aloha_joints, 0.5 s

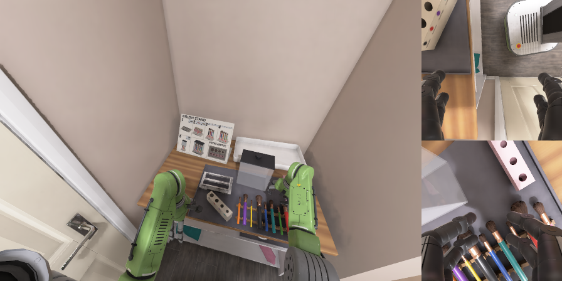R joints 17 -16 80 39 147 111 -102, 540 -326 914, 21 -1 -98, -64 -76 -13, 42, tips 18 -29 147, 18 29 147, -18 29 147, -18 -29 147. L joints -11 -56 94 79 117 155 114, 365 130 987, 3 -5 -100, -98 20 -4, 126, tips 18 74 147, 18 -74 147, -18 -74 147, -18 74 147. Torso joints 745. Base. Camera 118 5 1604, 78 5 -62, 6 -100 0
[-0.194, -0.969, 1.645, 1.381, 2.034, 2.707, 1.998, 1.00, 0.018, 0.074, 0.147, 0.018, -0.074, 0.147, -0.018, -0.074, 0.147, -0.018, 0.074, 0.147, 0.303, -0.285, 1.393, 0.689, 2.569, 1.935, -1.779, 0.33, 0.018, -0.029, 0.147, 0.018, 0.029, 0.147, -0.018, 0.029, 0.147, -0.018, -0.029, 0.147, 0.745, 0.000, 0.000, 0.000]

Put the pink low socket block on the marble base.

[-0.195, -0.971, 1.646, 1.381, 2.033, 2.708, 1.998, 1.00, 0.018, 0.074, 0.147, 0.018, -0.074, 0.147, -0.018, -0.074, 0.147, -0.018, 0.074, 0.147, 0.435, 0.245, 1.056, 0.360, 2.708, 1.832, -2.245, 0.34, 0.018, -0.029, 0.147, 0.018, 0.029, 0.147, -0.018, 0.029, 0.147, -0.018, -0.029, 0.147, 0.745, 0.000, 0.000, 0.000]
